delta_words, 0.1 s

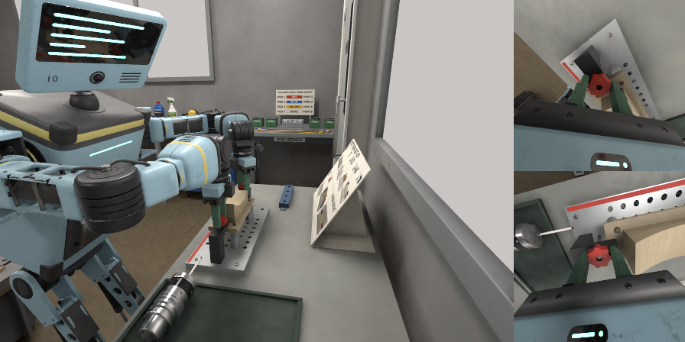R -113 381 713, 0 100 0, 19 0 98, 39. L -57 380 963, -1 100 0, 51 1 -86, 39. Base. Camera 508, -1 32 95, 100 2 0

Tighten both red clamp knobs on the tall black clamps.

R right 1 up 1 away 1 cw 28 close 10 L right 0 cw 29 close 10 B500500500
